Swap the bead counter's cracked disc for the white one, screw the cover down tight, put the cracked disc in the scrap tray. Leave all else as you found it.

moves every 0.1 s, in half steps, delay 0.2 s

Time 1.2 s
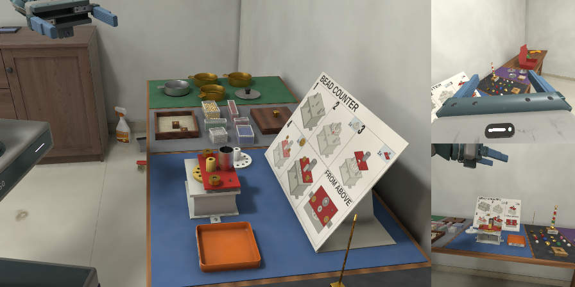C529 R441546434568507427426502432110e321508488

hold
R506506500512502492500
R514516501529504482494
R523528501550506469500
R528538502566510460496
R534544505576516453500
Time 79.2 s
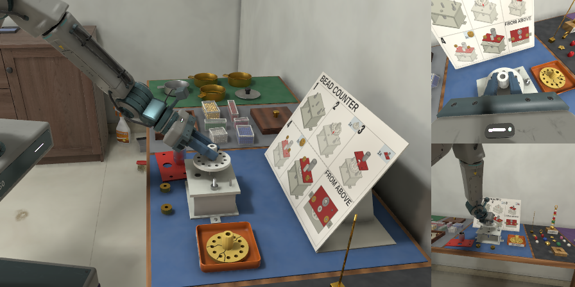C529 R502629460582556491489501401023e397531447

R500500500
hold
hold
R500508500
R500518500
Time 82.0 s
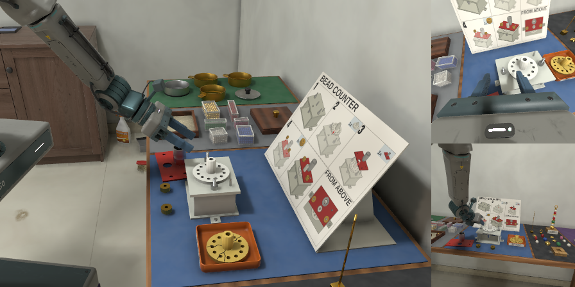C529 R482631482581559502502500400058e392525452

R458550573500484503500
R469540552501488501500
R480528534500492500500
R489512515
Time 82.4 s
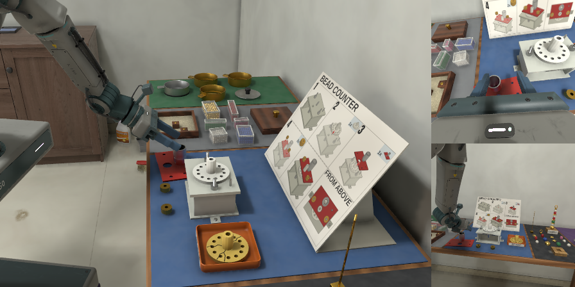C529 R474641497579560511513500401061e400531453

R496504504500498500500
R500500500
hold
hold
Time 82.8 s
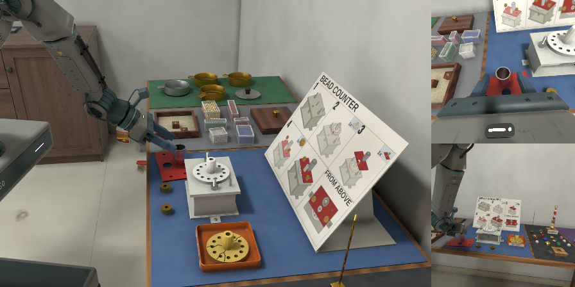C529 R473643499579560512515500401061e401532453

R504508502e505504506
R513518502
R521532505
R527538503
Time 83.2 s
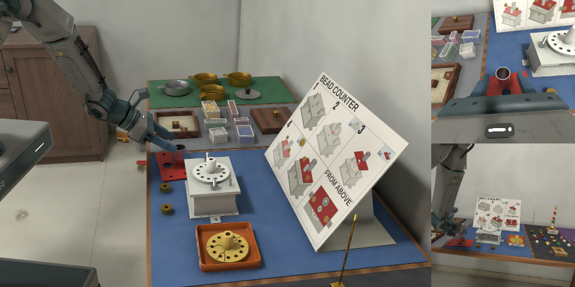C529 R473644499579560512515501401061e403534454

R524538503
R521530503
R513522502
R510514502
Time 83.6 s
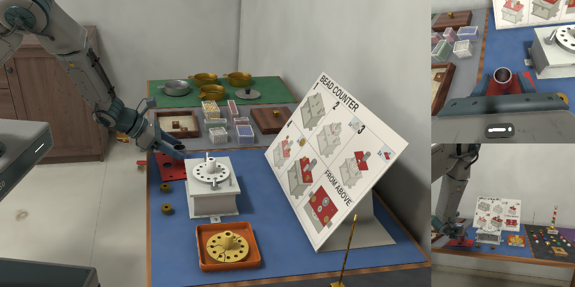C529 R478651500579560512515501401061e410541453

hold
hold
hold
R500500500500500500466
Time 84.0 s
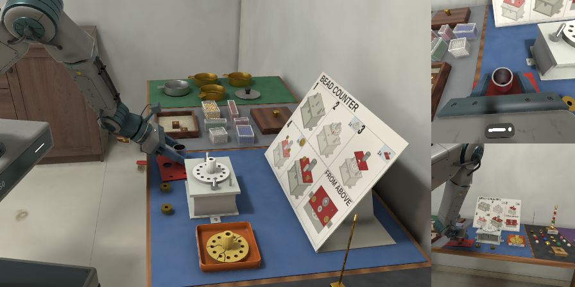C529 R480653500579560512515500401061e411543453

hold
hold
hold
hold
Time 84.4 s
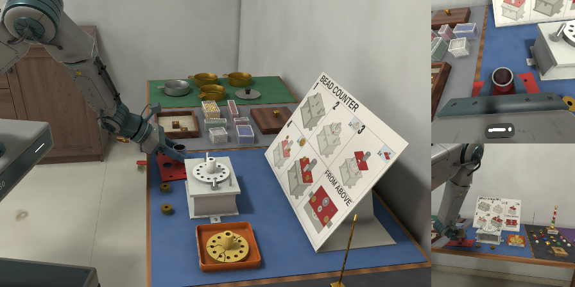C529 R480653501579560512515500401037e411543453

hold
R500484500
R500464500500502500500
R502434496
R505412493500504500500
R514396482500506500500
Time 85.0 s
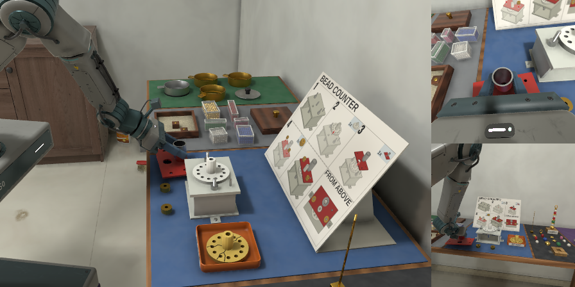C529 R480645500579560511514500401037e407537454

R521392473500506500500
R536402454500506500500
R550418439500506500500
R564446424500506500500
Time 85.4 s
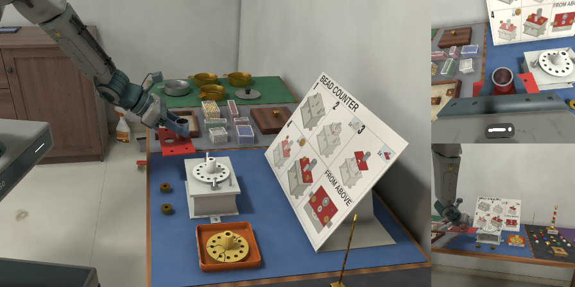C529 R485624493580560508510500400037e391523458

R570468413500506500500
R574486409500506500500
R574496409
R571506415500504500500
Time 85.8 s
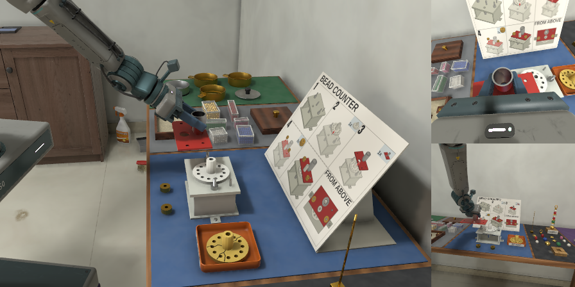C529 R498618478580560505506501400037e389523455

R564512421500506500500
R544516444
R523520469
R508512488
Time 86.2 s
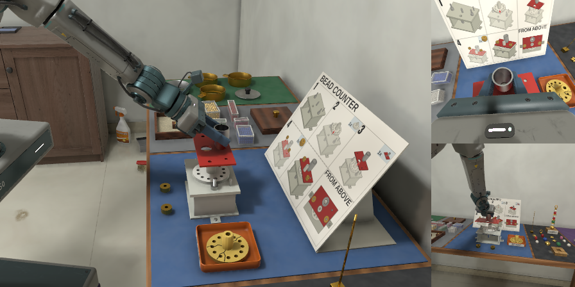C529 R511621463580560503503501400037e396530449

hold
hold
R499500501
hold
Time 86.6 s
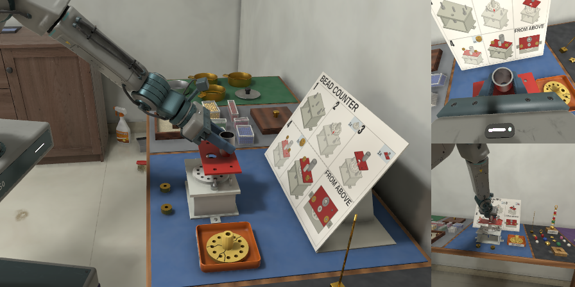C529 R512622461580560503503501400037e397531447

R500504500
R500512500
R500518500
R500522500e512512492
R499522501e512512492
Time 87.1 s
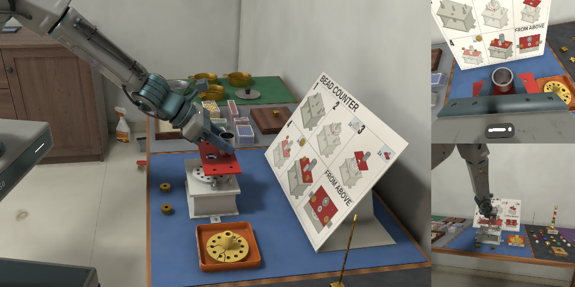C529 R512625461580560503503501400037e398533446

R499524501e512516489
R500526500e511518488
R500522500e510516491
R500518500e509512492
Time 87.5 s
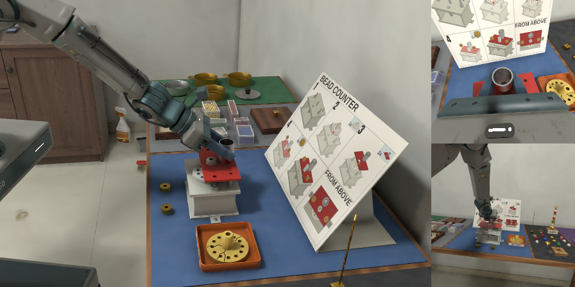C529 R512629461580560503503501400037e400536444

R499514501e506508495
R499508499e504506496
Re501502499
hold
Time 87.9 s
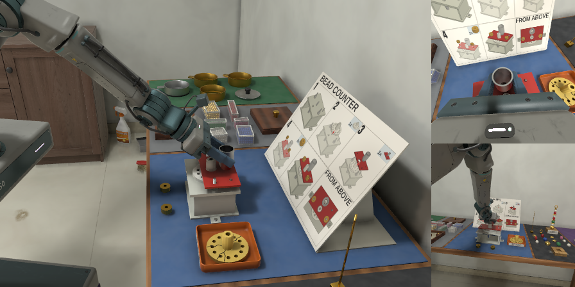C529 R512633461580560503503501400037e402538443

R500500500
R500500500501500499500
hold
R500500500
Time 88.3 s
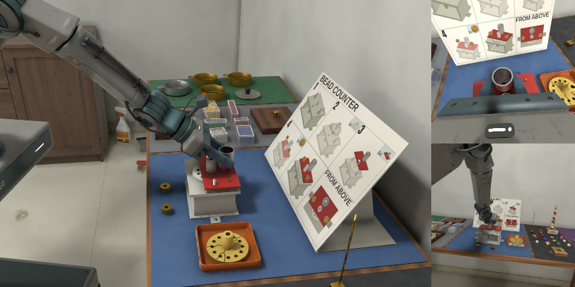C529 R512633461580560503503501400037e402538443

R500500500500500500525
hold
hold
hold
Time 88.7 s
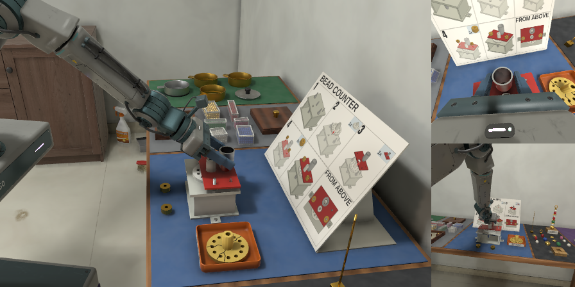C529 R512633461580560503503500400062e402538443

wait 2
R492488500
R483474499
R470456497496498501500
R461450495487490504497
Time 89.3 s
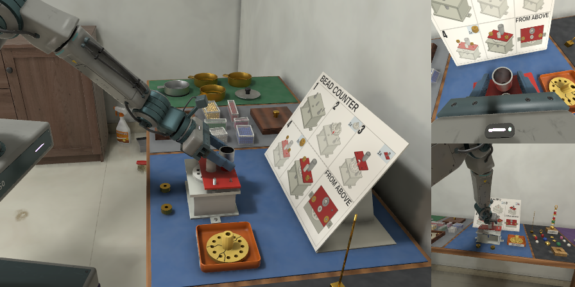C529 R510630461580560503503501400062e400536443

R451464487465472512500
R447486477442452520500
R448502475431438525500
R449510473431434525497
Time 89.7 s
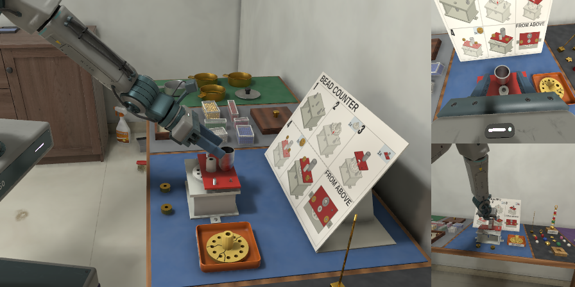C529 R502624459577564503516485402059e391526450

R451512472435430526500
R455516474438426526500
R456518475441424527500
R457520476445422525496e492502483
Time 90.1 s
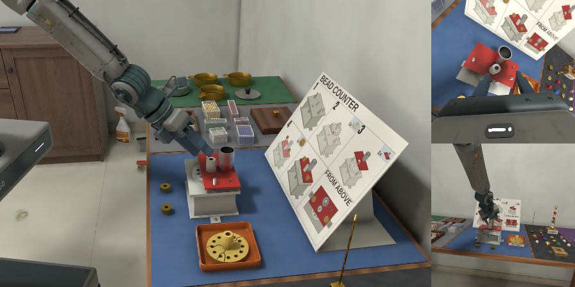C529 R491626453561579503567450445056e388522455

R460522479449418527500e496508471
R463526480453416526500e500514465
R466530483458414525500e506518462
R468532486462412526497e511522461
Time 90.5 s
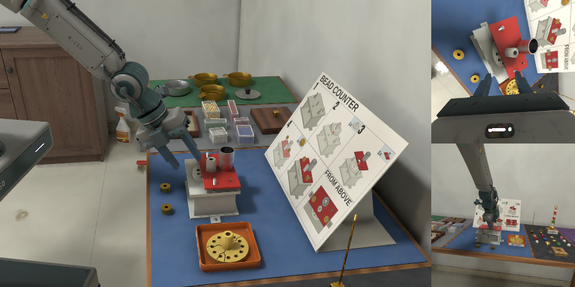C529 R483630449544590502589456510052e387523451

R471534486466410528500e516528458
R474538489470408527500e521534457
R475542490475408526500e524540455
R479544492480408526496e528544456
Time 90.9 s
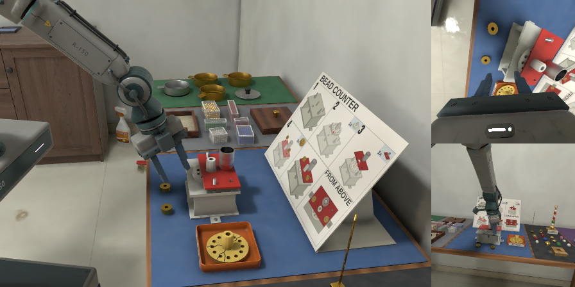C529 R477636446528596502573478564049e390528442

R482548495484406527500e533552459
R486548496489408526500e536556462
R490542498493424522500
R495530497498446515500
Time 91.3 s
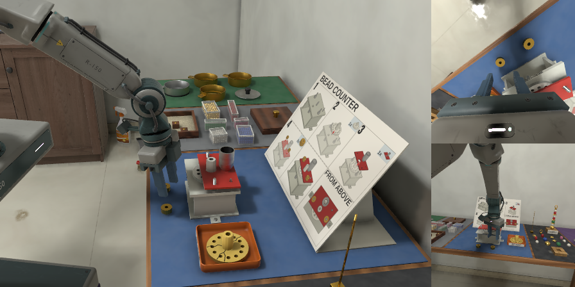C529 R473645445509600501520497598045e396538434

R497518500498470507500
hold
hold
hold
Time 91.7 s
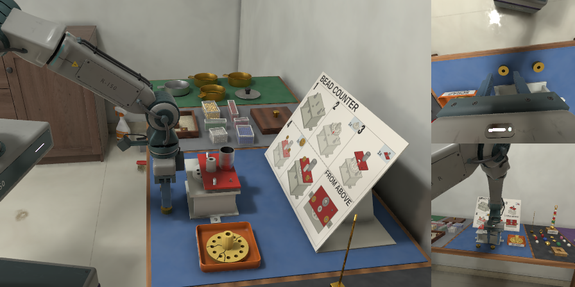C529 R472651444500600501486499599045e399543431

hold
R499510501
R499522501
R499536501
R501540501
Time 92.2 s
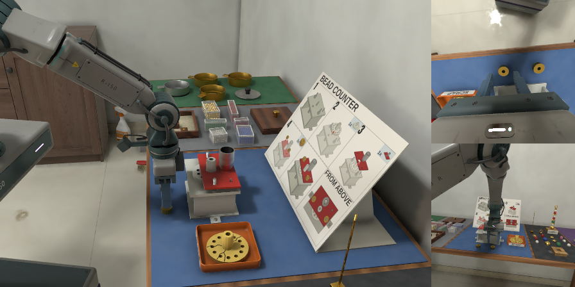C529 R471652445500600500487500599045e400544431

R500534500
R500522500500500500500
R500510500
hold
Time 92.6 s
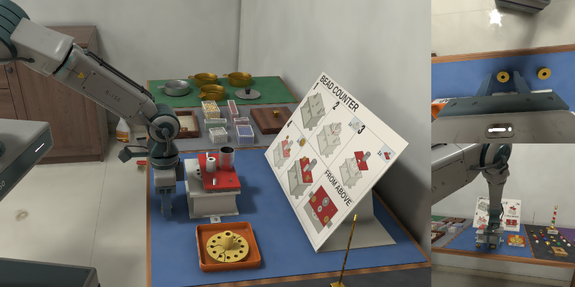C529 R472659445500600500487500599045e403547431

hold
R500500500500500500470
hold
hold
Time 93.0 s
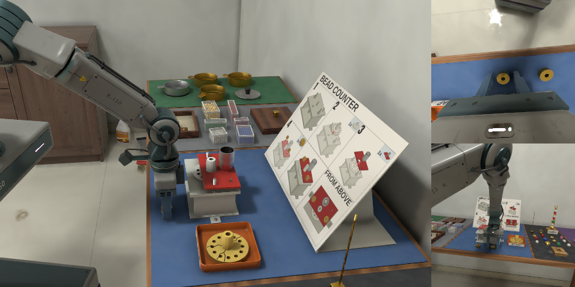C529 R472660445500600500487500599045e403548431

hold
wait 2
R499486499500492500500
R500472500500480500500
R500454500500452500500e480492483
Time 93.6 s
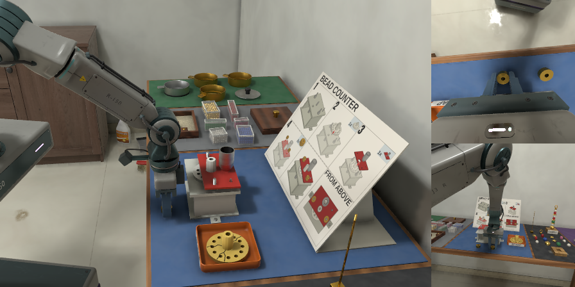C529 R472660445500600500486499599025e403547431

R503444500500424500500
R504438499500406500500
R508438500500398500500
R511440501500396500500e484508477
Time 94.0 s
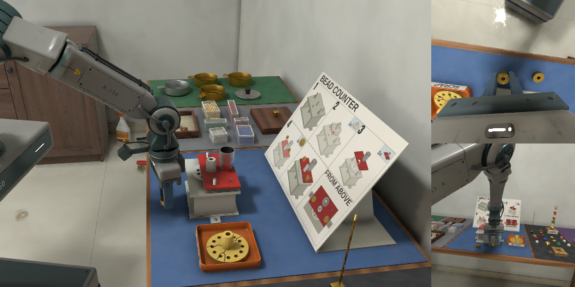C529 R472650445500600501449499586025e398546427

R514444501499396501500e490514477
R518448500500396500500
R524452500500396500500
R530460500500396500500
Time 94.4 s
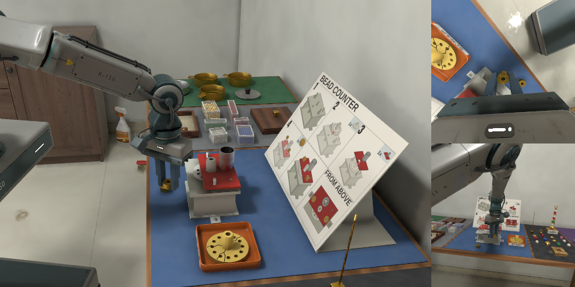C529 R475637445499600500402499522025e395548423

R535466500500396500500
R547476501500396500500e534544496
R555484499500396500500e542552502
R564496499500396500500e552556513
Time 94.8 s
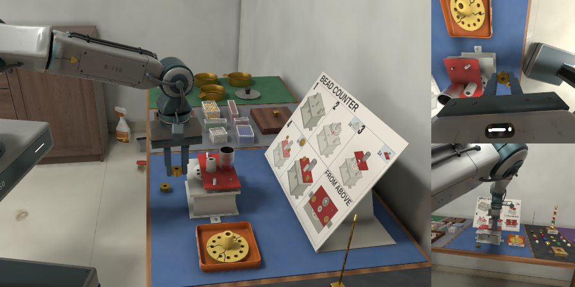C529 R482629444499600501413500451025e399554422

R567500499500396500500e553554523
R565506501500396500500e552554528
R557512500500400500500e545550529
R538518501499422499500e532538520
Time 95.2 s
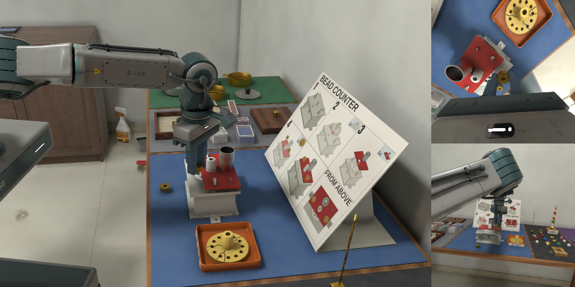C529 R495629444498600501467500405025e410565425

R521518500500448497500
R507510499501474499500
R503504500500492500500
hold
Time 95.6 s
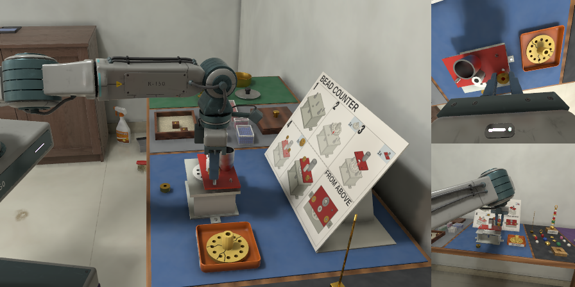C529 R501633444499600500507501400025e415571428

hold
hold
R499506499
R497512500
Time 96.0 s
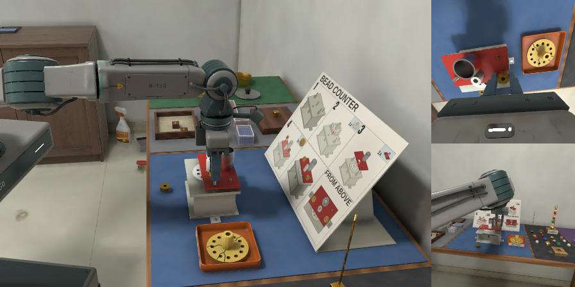C529 R501633444499600500508500400025e415571428

R499518501
R500516500
R500514500
R500508500
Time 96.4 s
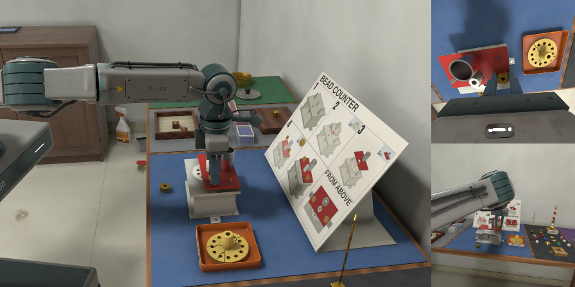C529 R501636444499600500508500400025e415572428

R500504500
hold
hold
R500502500500546500500
R500502500500592500500e500492503
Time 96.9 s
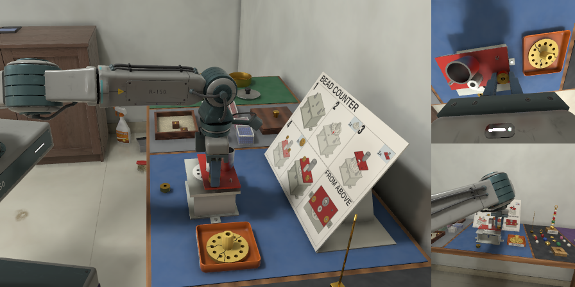C529 R501637444499600500508500400025e415572428

R500502500500616500500
R501502501500616500500
R501502501500616500500
R501502501500618500500e500486508
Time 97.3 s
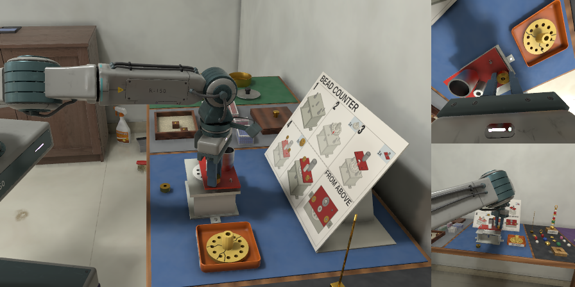C529 R501637444499600501441500419025e415570429

R501502501500618500500
R501502501500618500500
R500502500500618500500e501486510
R500502500500618500500
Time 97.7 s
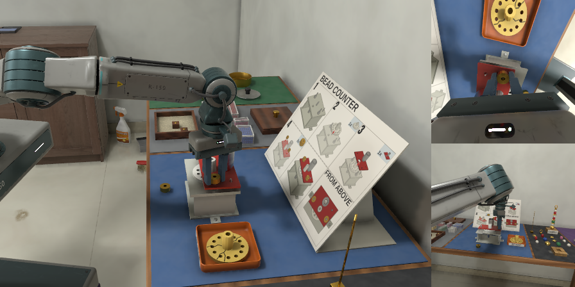C529 R501637444499600501402499478025e415566431

R500502500500618500500
R500502500500618500500
R500502500500618500500e502486514
R500502500500616500500
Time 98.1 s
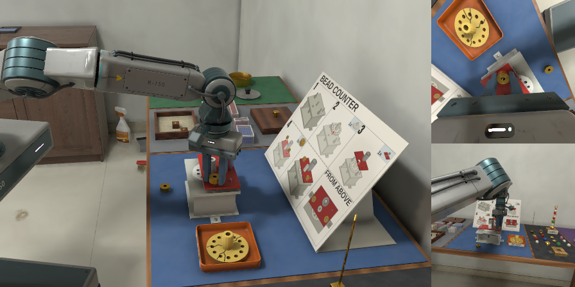C529 R501637444500600501418499557025e415562434

R500502500500616500500
R500502500500618500500
R500502500500618500500e503488516
R500502500500618500500
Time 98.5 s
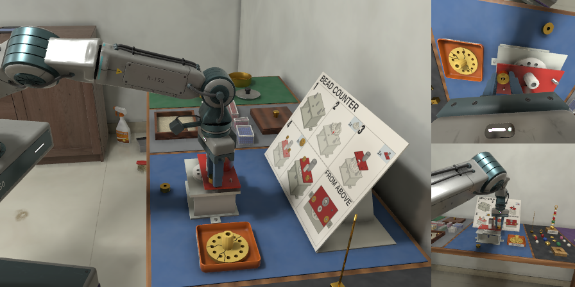C529 R501637444500600501496499600025e415559438

R500502500500618500500
R500502500500618500500
R500502500500618500500
R500502500500618500500e503490519
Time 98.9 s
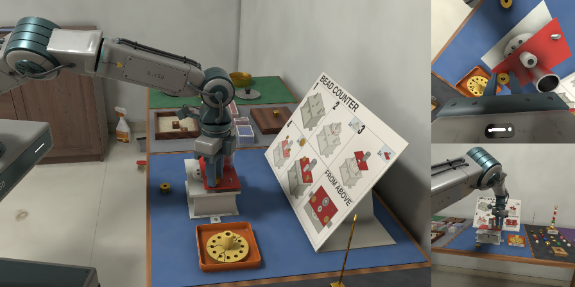C529 R501637444500600500563500577025e416556442

R500500500500618500500
R500500500500616500500
R500500500500616500500
R500498500500618500500e503492521
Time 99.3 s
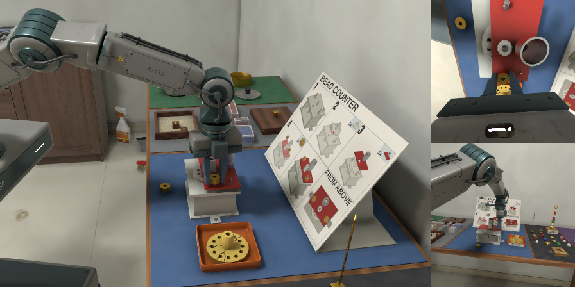C529 R501637444499600500600501506025e416554446

R500498500500618500500
R500498500500618500500
R500498500500618500500
R499496501500612500500
